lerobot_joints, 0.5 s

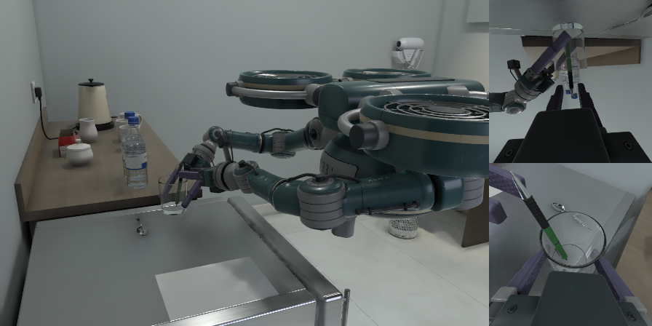R joints -4 66 16 94 98 -60 -40, 406 -360 33, 66 42 -63, 53 -85 0, 80. L joints 81 -11 -93 73 19 -18 -115, 377 -296 128, 37 -91 -21, 93 38 0, 26. Torso joints 462. Camera 623 683 473, -36 -88 -30, -93 38 1
{"right_j1.pos": -4.2, "right_j2.pos": 66.3, "right_j3.pos": 15.5, "right_j4.pos": 94.1, "right_j5.pos": 97.5, "right_j6.pos": -59.9, "right_j7.pos": -39.7, "right_grip.pos": 100, "left_j1.pos": 81.0, "left_j2.pos": -11.1, "left_j3.pos": -93.3, "left_j4.pos": 72.7, "left_j5.pos": 19.1, "left_j6.pos": -18.0, "left_j7.pos": -114.5, "left_grip.pos": 33, "t1.pos": 462.5}

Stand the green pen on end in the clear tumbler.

{"right_j1.pos": -13.8, "right_j2.pos": 65.7, "right_j3.pos": 31.1, "right_j4.pos": 96.7, "right_j5.pos": 99.2, "right_j6.pos": -66.6, "right_j7.pos": -40.0, "right_grip.pos": 100, "left_j1.pos": 86.0, "left_j2.pos": 4.9, "left_j3.pos": -89.4, "left_j4.pos": 99.1, "left_j5.pos": 23.5, "left_j6.pos": -28.9, "left_j7.pos": -114.6, "left_grip.pos": 33, "t1.pos": 462.2}
